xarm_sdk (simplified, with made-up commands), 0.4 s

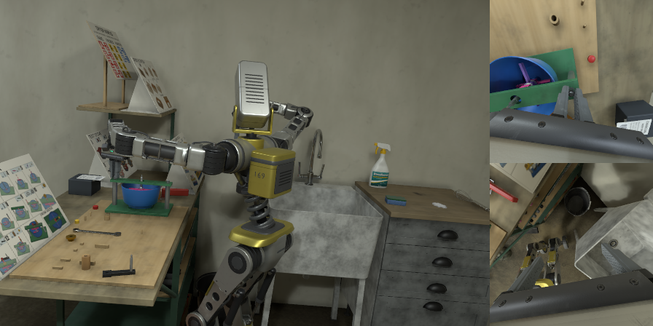R 308 -349 298, 0 0 -100, 0 -100 0, 110. L 559 230 157, 0 0 -100, 98 22 0, 12. Base. Camera -757 1244 580, 54 -82 -20, -82 -56 9
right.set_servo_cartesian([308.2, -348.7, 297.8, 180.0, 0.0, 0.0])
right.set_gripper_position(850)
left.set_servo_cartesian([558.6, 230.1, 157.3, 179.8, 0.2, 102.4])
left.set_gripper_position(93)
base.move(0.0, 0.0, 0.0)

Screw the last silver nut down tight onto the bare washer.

right.set_servo_cartesian([308.0, -348.7, 297.9, 180.0, 0.0, 0.0])
left.set_servo_cartesian([558.4, 229.2, 157.3, 180.2, 0.0, 90.9])
left.set_gripper_position(0)
base.move(0.1, 0.0, 0.0)
